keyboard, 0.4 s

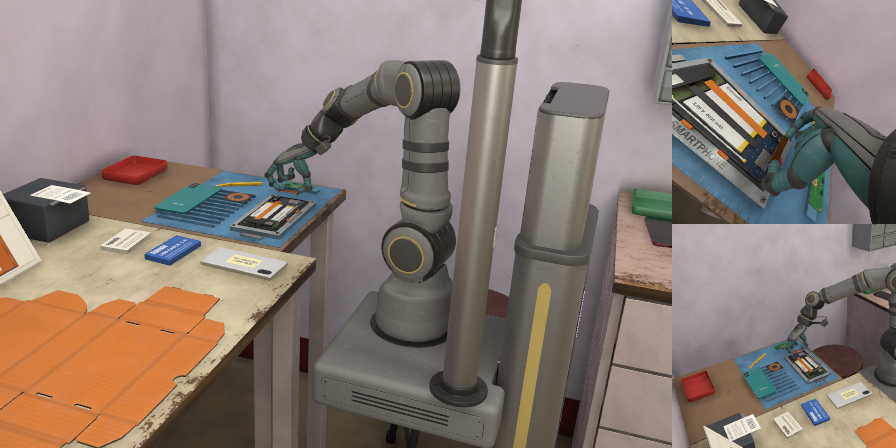R -81 550 1462, -1 100 -4, -94 1 33, 25, tips 14 14 91, 13 64 92, 5 38 53. Base. Camera 581, 1 39 92, 100 -3 0

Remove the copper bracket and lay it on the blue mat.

> d7 f23 w19 x15 index 0 0 1
